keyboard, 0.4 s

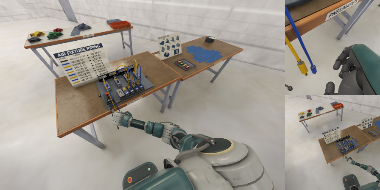R -152 747 346, -28 96 -2, 59 18 79, 15, tips 17 26 106, 17 68 107, 6 43 74, -10 40 66, -21 39 60. Base. Head -23 50. Camera 1562, 0 77 63, 100 0 0

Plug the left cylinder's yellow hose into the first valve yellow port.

> a9 f5 w9 k4 q1
